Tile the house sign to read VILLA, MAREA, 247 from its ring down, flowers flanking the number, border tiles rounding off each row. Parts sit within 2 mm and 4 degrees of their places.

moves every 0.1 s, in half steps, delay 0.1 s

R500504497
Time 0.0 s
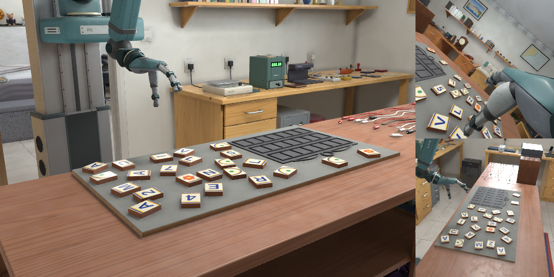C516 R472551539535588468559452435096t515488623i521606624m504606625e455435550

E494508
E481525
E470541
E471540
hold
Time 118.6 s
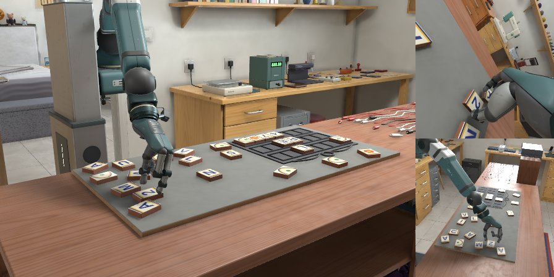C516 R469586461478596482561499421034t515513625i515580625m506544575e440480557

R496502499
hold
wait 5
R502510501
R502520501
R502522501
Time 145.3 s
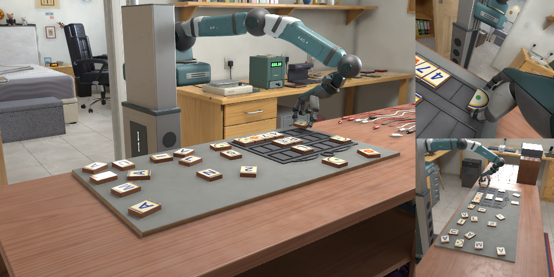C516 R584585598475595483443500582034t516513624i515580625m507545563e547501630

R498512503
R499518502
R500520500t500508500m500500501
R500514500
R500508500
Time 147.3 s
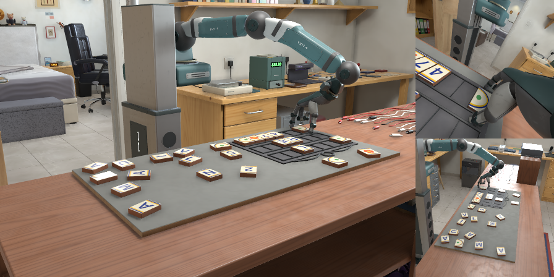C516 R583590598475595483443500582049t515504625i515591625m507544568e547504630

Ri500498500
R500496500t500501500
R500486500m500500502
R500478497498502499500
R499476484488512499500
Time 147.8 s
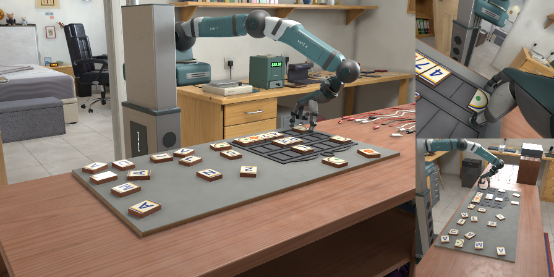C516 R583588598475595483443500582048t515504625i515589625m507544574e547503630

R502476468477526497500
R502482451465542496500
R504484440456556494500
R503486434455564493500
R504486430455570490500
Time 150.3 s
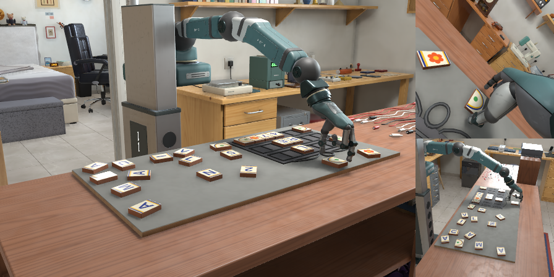C516 R587587513497600499559501419048t515504625i515589625m507544574e523505605

hold
hold
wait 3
R500510500
R500520500
R499520502
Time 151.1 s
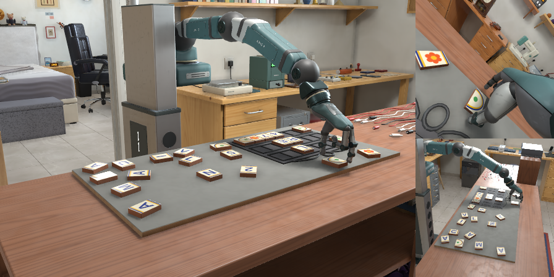C516 R587588513497600498558500419048t515504625i515589625m507544574e523506605

R499514502
R500506500
hold
hold
R500500500t500504500i500494500
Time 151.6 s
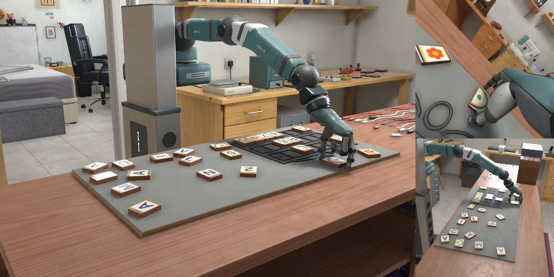C516 R587591513497600498558500419048t515504625i515589625m507544574e523508605

Rt500510500i500488500
Rt500510500i500488500
Rt500510500i500488500
Rt500499500i500499500
Rt500505499i501493499m500500499
Rt501513499i502486498m500500497
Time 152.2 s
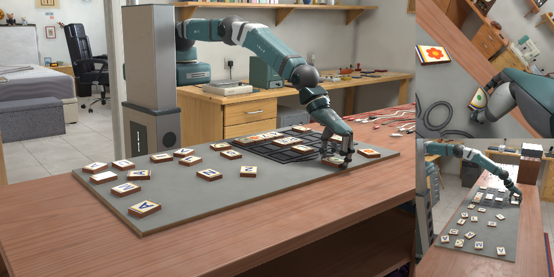C516 R587591513497600498558500419035t515511625i515579626m507544574e523508605

Rt501520497i502481496
Ri502482497m500500497
Rt502522497i502479496m500500497
Rt501521497m500500497
Rm500500497
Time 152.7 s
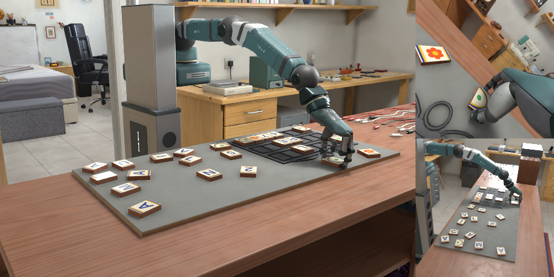C516 R587591513497600498558500419034t515512624i515577625m507544570e523508605

R500498500m500500497
R500494500
R500488500m500500497
R500478500
R496472502m500500497
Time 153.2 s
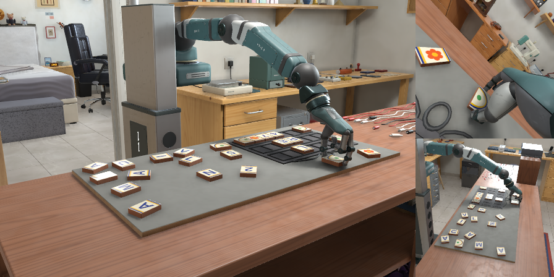C516 R587589513497600498558500419034t515512624i515577625m507544566e523507605

R481476508
R462480513499500502500
R439484523498500503500
R420488532499502504500t502521497m500501499
R409492539498502506500
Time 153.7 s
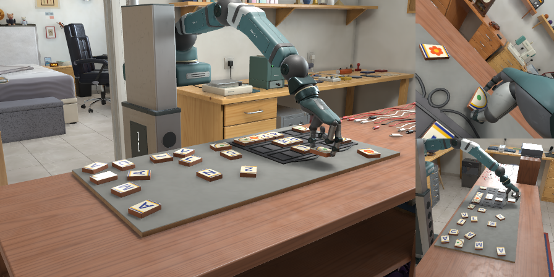C516 R577584517496600496558499419034t515512624i515577625m507544563e520492606

R408498540498502506500
R417502539498502506500
R430506535
R450508525499500504500
R469508514
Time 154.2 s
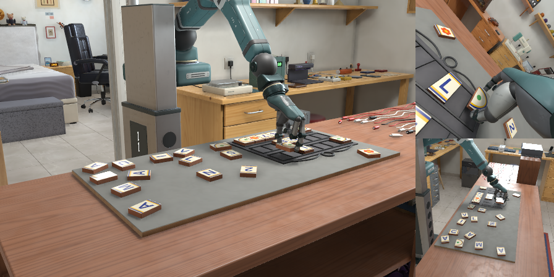C516 R556584526492600494557499418034t516512624i515577625m507545563e511474610

R485506506
hold
hold
hold
Rt501517498i501483497
Rt501514499i501486498
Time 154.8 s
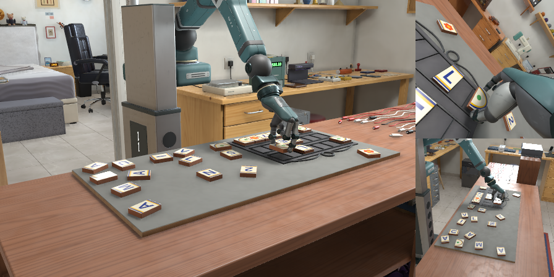C516 R553585528491599494557500418034t516512624i515577625m507545563e509472610

Rt501512499i501488498
Rt500511499i501489499
Rt500510499i501490499
Rt500509499i501491499
R500502500t500508499i501491499
R500514497
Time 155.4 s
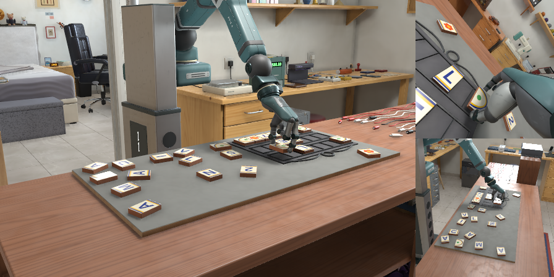C516 R553585528491599494557500418035t516511624i515577625m507545563e509472610

R500524497i501492499
R501524498t500508500m500500501
R502516501
R502506501
Rt500508500i500493499
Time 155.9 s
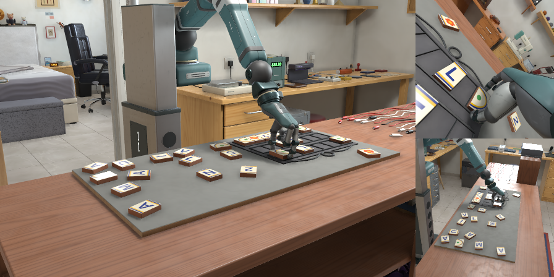C516 R553590527491599494557500418036t515511624i515577625m507545563e510475608

R500502500
hold
hold
R500502500t500504500i500496500
Rt500499500i501500500
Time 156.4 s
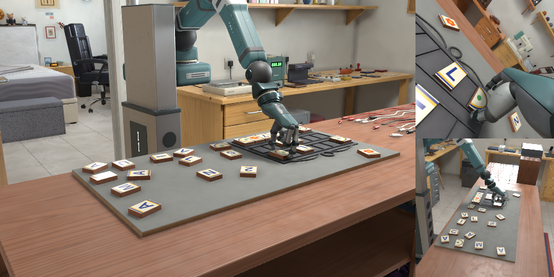C516 R553590527491599494557500418036t515511625i515577625m507545564e510475608

Rt500498500i500502500
Rt500496500i500504500
Rt500491500i500512500m500499503
Rt500491500i500513500m500499505
Rt500496500i500511500m500500506
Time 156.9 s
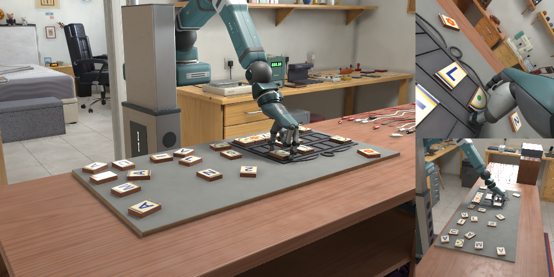C516 R553590527491599494557500418045t515504625i515583625m507544565e510475608

Rt500501499i500509499m500500506
Rt500503500i500501500m500500505
Rt500502500i500497500m500499504
R500492500
R500480500
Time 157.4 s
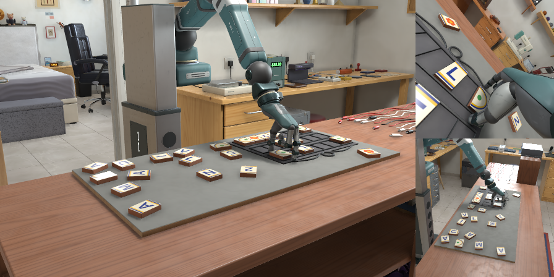C516 R553590527491599494557500418048t515504625i515591625m507544573e510475608

R513472500500502497500
R537470498502506491500
R568476497505512484500
R598484497507518478500
R620490499509522472500
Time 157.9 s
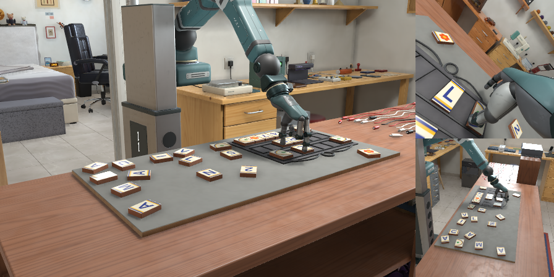C516 R564583527499600497552498414048t515504625i515590625m507543574e512474610

R632494503512522469500
R637500510513522467500
R636506514514522468500
R626512517513520470500
R609516519512518474500
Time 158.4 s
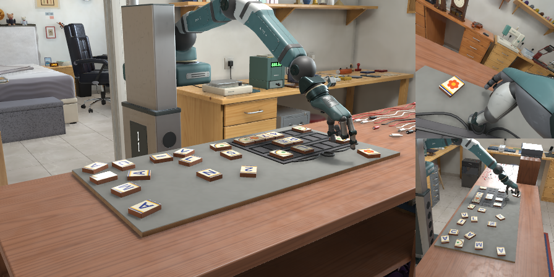C516 R599583529526596506532497405048t515504625i515590625m507543574e525487612

R583518516510514480500
R556520513505510486500
R529516508503504492500
R512506504501502496500
hold
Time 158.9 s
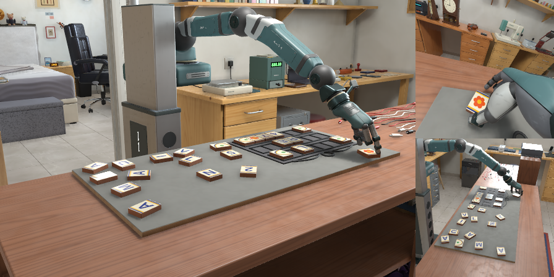C516 R616587532539591510523500403048t515504625i515590625m507543574e533501613

hold
hold
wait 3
R501512498
R501522498
R501522498
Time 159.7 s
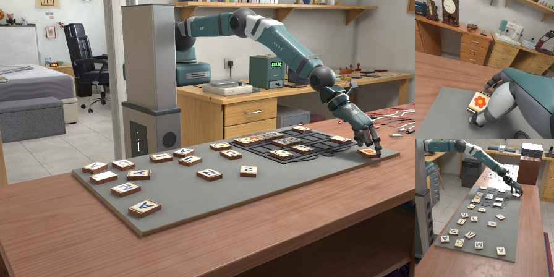C516 R616589532540591509523500403048t515504625i515590625m507543574e533502613

R500512500t500505500i500494500
R500506500t500511500i500488500
Ri500488500
Rt500511500i501488500
Rt500510500i501500500
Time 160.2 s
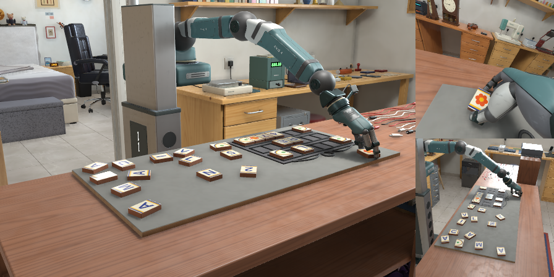C516 R616591532540591509523500403037t516510625i515579625m507543574e533505613

Rt500502500i501497500
Rt500509499i501490498m500500498
Rt500516498i501481497m500500497
Rt501520497i502481496m500500497
Rt501523497i502481496m500500497
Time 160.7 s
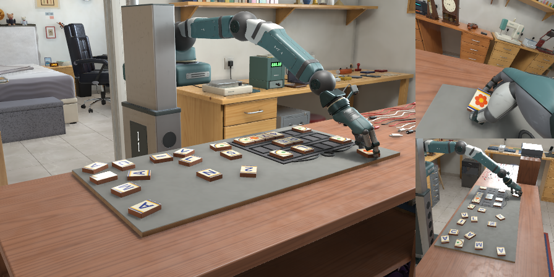C516 R617591532540591510523500403035t516510624i515576625m507543572e533505613

Ri502481496m500500497
Rt501522497m500500497
Rm500500497
R498496499
R498490499m500500497
R500478497
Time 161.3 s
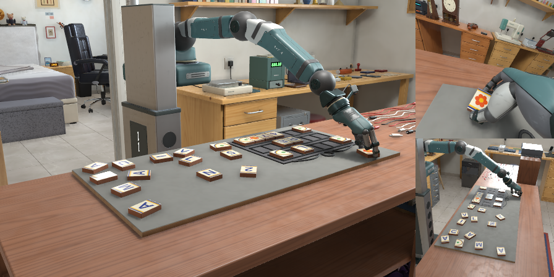C516 R616591532540591510523500403034t516511624i515576625m507544567e533504613

R496472502
R487470520499496502500m500501498
R475470542498492506500
R459474569497488508500
R447480591497486510500
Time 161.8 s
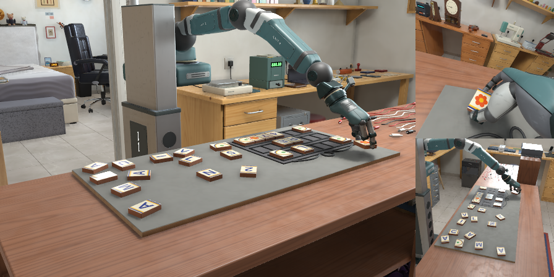C516 R614584536538592509526499403035t516511624i515576625m507544564e532493615

R438484603496482512500
R433488610496480515500
R430492610496480515500
R427496611496480515500
R426502609497480513500
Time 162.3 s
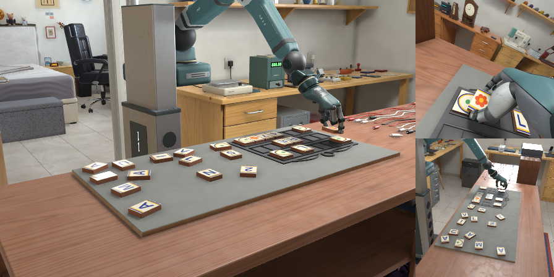C516 R599581559528595510538498408035t516511624i515576625m507545563e526467625

R428504606496482512500
R435508594496482512500
R443514577497484510500
R461518553499490507500
R477516533501494506500
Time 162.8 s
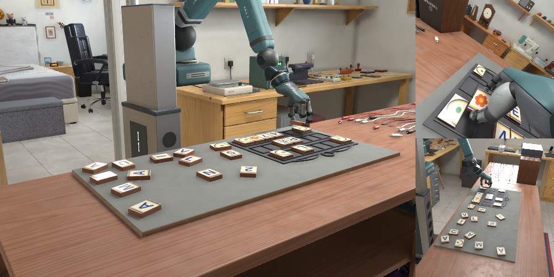C516 R578582587516598508554498416035t516511624i515576625m507545563e520454634

R491510515
hold
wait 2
Rt501517498i502484497m500501499
Rt501515499i502487498
Rt501513499i501489499
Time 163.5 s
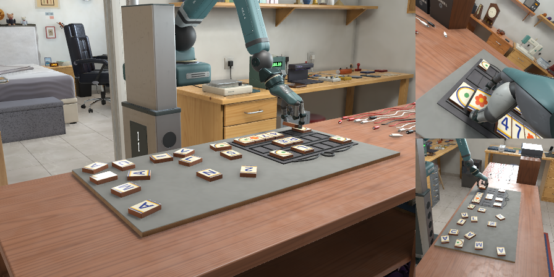C516 R574584592513599509557500418035t516511624i515576625m507545563e520454635

Rt500511499i500490499
Rt500510499i500491499
hold
R500502500t500508500i501491499
R501512498i501492499
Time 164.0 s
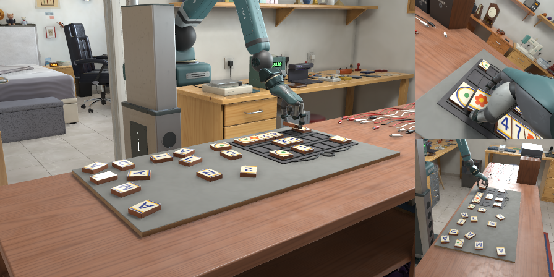C516 R574584592513599509557500418036t516511624i514577625m507546562e520454635

R504522498m500499501
R503522500
R500514500
R500510500
R500508500i501493499
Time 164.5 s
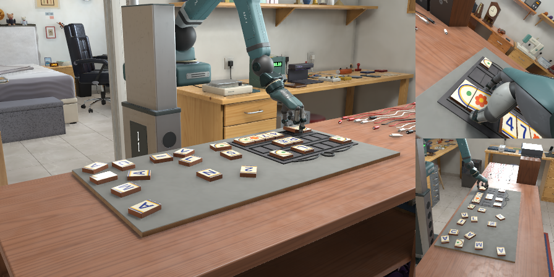C516 R575588591513599509557500418036t516510625i515577625m507545563e522457633

R500506500t500508499m500500501
hold
hold
R500502500
hold
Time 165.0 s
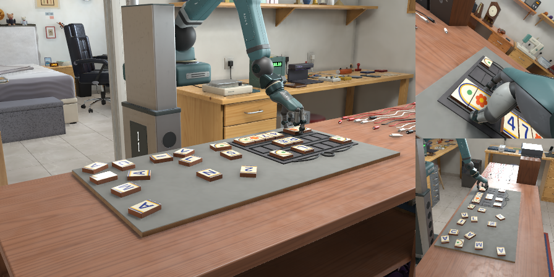C516 R575590591513599509557500418036t516510624i515577625m507545564e523458633

hold
Rt500506500i500494500
Rt500502500i500498500
Rt500499500i500501500
Rt500497500i500503500
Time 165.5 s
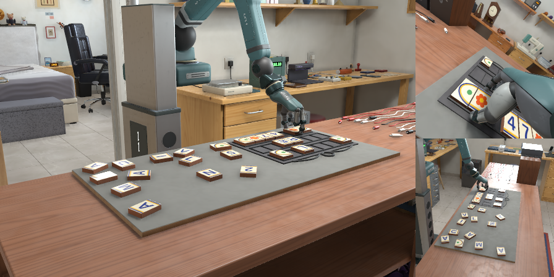C516 R575590591513599509557500418036t516510624i515578625m507545564e523458633

Rt500495500i500505500
Rt500491500i500512500m500499504
Rt500493500i501512500m500500506
Rt500499500i501507500m500500506
Rm500500506
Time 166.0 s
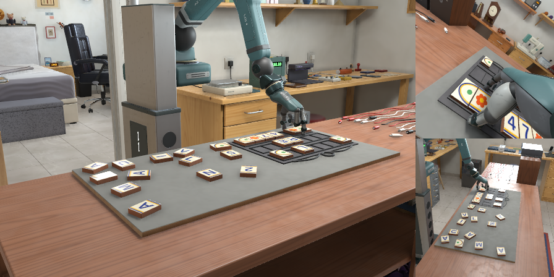C516 R575590591513599509557500418049t515502624i515588626m507544567e523458632

hold
R500496500m499500503
R500486500
R503478502501502498500i499500500
R518474506502504494500i500499500
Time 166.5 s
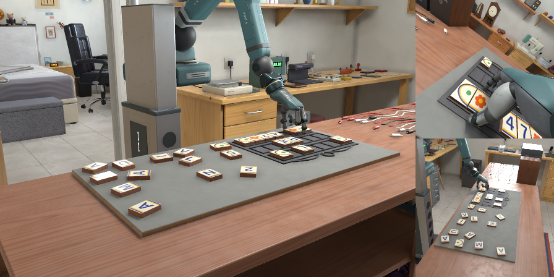C516 R575588591514599509556500417048t515504624i515590626m506544574e522457633

R539474512504508488500
R564474522510514480500
R581478530512516474500
R583484534515516474500
R573492533514514475500
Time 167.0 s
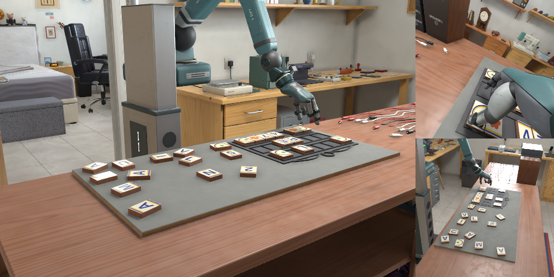C516 R590581597530594514548498412048t515504624i515589626m506544574e524455638

R553498526511510483500
R534504519507506488500
R517504508
hold
hold
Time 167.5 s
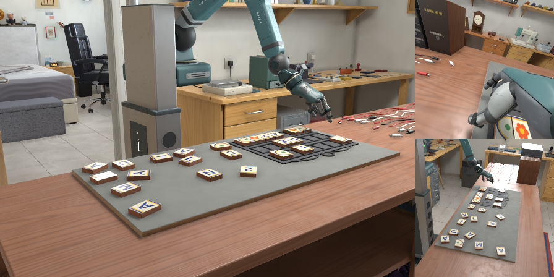C516 R600581601542589519541500409048t515504624i515589626m506544574e529458640

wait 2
B499500500
B491500500
B478500500
B468500500
B470500500
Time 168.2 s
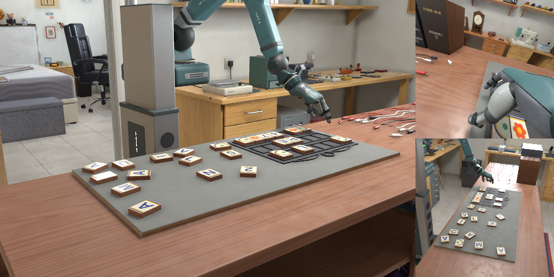C516 R598581599542589518541500409048t515504624i515589626m506544574e526458637

B483500499
B496500497
B501500492
R500500500 B502500485
B501500478
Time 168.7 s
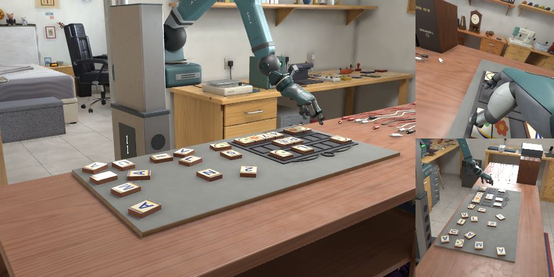C516 R591581593542589518541500409048t515504624i515589626m506544574e520458632

B501500471
B501500464
R498500499 B502500458
B502500452
B502500447
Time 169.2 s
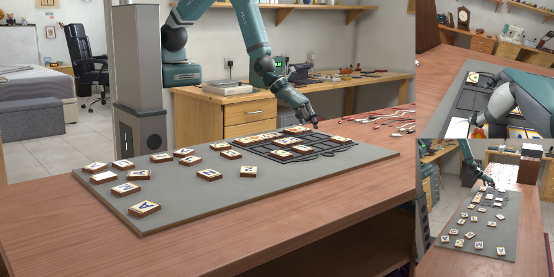C516 R584581580544589514531500405048t515504624i515589626m506544574e517458625

B503500441
R499500497 B503500437
B503500430
B503500426
B504500423
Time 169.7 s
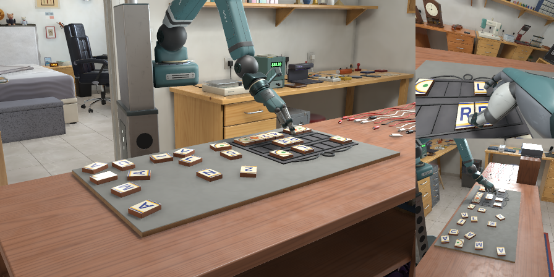C516 R560580552546588503508500400048t515504624i515589626m506544574e509459613

R514502510500502500500 B503500421
R513500509 B503500419
B503500416
B504500414
B504500413
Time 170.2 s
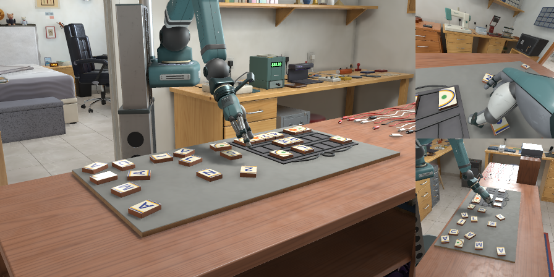C516 R530581529546588491482500402048t515504624i515589626m506544574e494459600

B504500413
B504500413
B504500413
B503500414
B503500417
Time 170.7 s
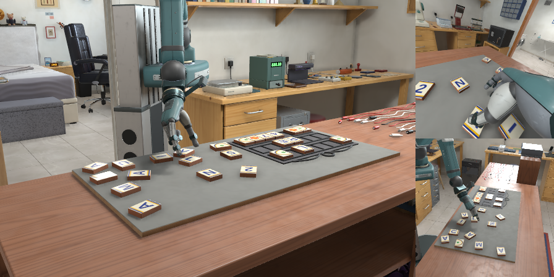C516 R487581513541589478452500413048t515504624i515589626m506544574e475459591

B504500419
B504500422
B504500425
B503500429
B503500433
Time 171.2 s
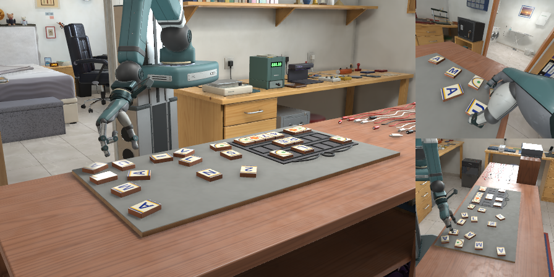C516 R439581511531589466426500433048t515504624i515589626m506544574e456459589

B502500439
B502500444
R517502492 B502500449
B503500455
R517502491501500501500 B502500461
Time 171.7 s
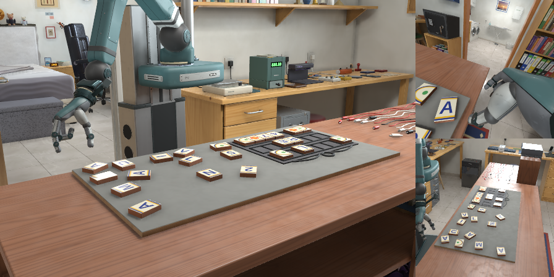C516 R408581519523588460413500451048t515504624i515589626m506544574e441459591

B501500468
B501500475
B501500481
R515504487 B501500488
B500500495
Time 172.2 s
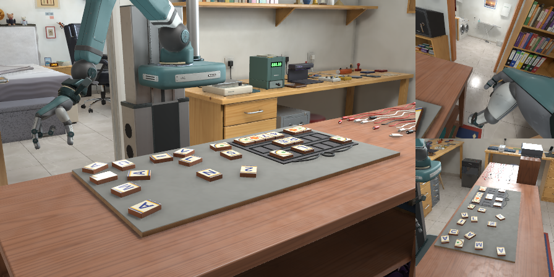C516 R393581526519589458408500461048t515504624i515589626m506544574e435459594

R515502489
hold
hold
hold
hold
hold
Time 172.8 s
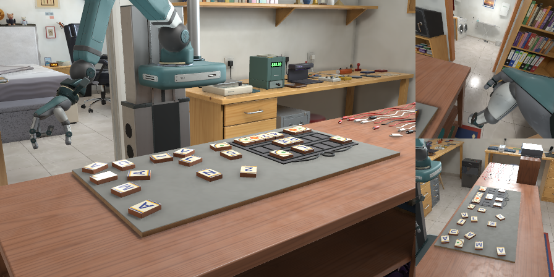C516 R392581526518589457408500461048t515504624i515589626m506544574e434459594

hold
R530496470500496500500
R548492448500492500500
R569494426500486500500
R586502412499482502500
R599508404499480502500
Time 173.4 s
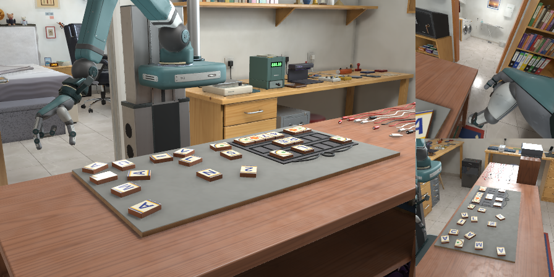C516 R399579518521588458410501456048t515504624i515589626m506544574e437459591

R608514406500480500500
R613516409500480500500
R614520415499480502500
R607522427499482502500
R595524441500486500500
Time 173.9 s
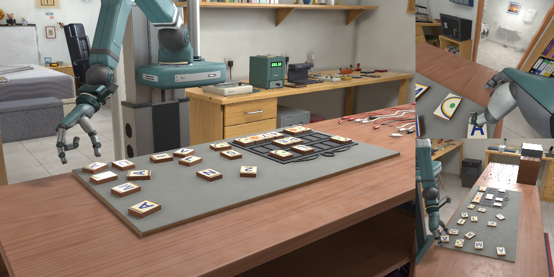C516 R423582497529588463421500439048t515504624i515589626m506544574e447466581

R572522459500490500500
R550520472499494502500
R531512485
R520506492
hold
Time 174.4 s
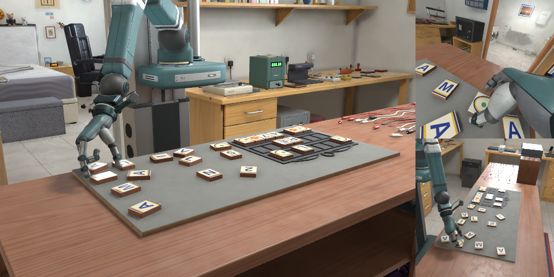C516 R436587488533588465427500432048t515504624i515589626m506544574e453472575

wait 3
R514504495
R517506493500500500500
R520506493
R519504491
hold
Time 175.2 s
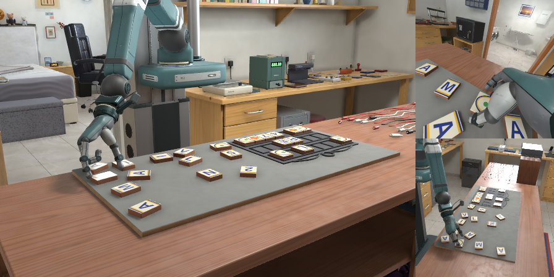C516 R438587488533588465427500432048t515504624i515589626m506544574e453472575

R514504495
R514504495
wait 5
R504506498500504500500
R496510502498506499500
R499516502
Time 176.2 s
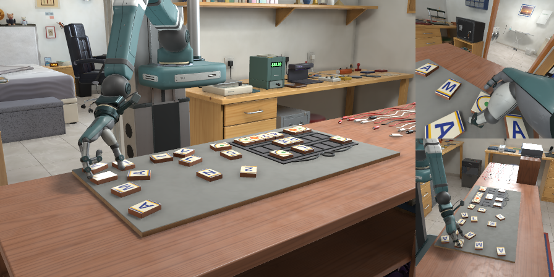C516 R437587488533587464427500432048t515504624i515589626m506544574e453472575

R507520498
R512518494
R512516494t500506500i500495500
R511510495t500512500i500489500
Rt500512500i500489500
